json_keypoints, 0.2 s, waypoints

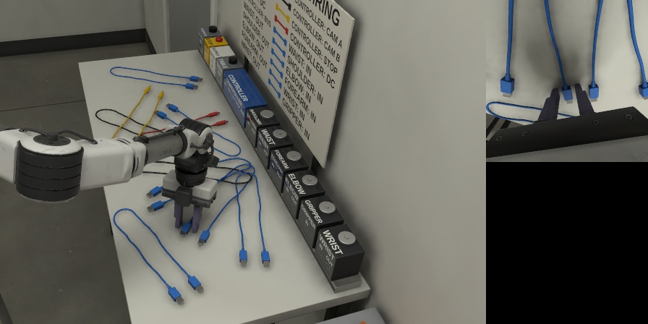R 706 -28 814, -7 -18 -98, 92 -39 1, 30. Base. Camera 710 -867 1696, 10 76 -64, 99 -9 6
{"arm": {"points": [714.6, -6.0, 931.5, 683.0, -18.5, 813.7, 729.2, -37.9, 814.0]}, "base": [0.0, 0.0, 0.000]}

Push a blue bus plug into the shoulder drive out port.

{"arm": {"points": [714.4, -5.9, 929.6, 696.8, -24.3, 811.9, 715.3, -32.1, 812.0]}}
